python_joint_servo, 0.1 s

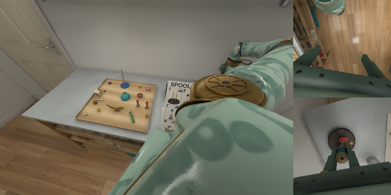R joints 82 119 -107 55 -91 84 62, 4 -795 130, -1 0 -100, -40 91 1, 26. L joints 141 62 -112 128 153 -113 99, 349 264 326, 0 0 -100, 0 100 0, 110. Torso joints 339. Base. Head -55 48. Camera 111 -65 554, 38 -55 -74, -82 -57 0
right.servo_j([1.437, 2.086, -1.867, 0.958, -1.588, 1.472, 1.084])
right.gripper.move(0.026)
left.servo_j([2.462, 1.088, -1.955, 2.227, 2.679, -1.973, 1.729])
left.gripper.move(0.110)
torso.move(0.339)
base.move(0.000, 0.000, 0.000)
head.move(-0.959, 0.839)

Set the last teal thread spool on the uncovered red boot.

right.servo_j([1.454, 2.077, -1.890, 0.946, -1.582, 1.461, 1.082])
right.gripper.move(0.020)
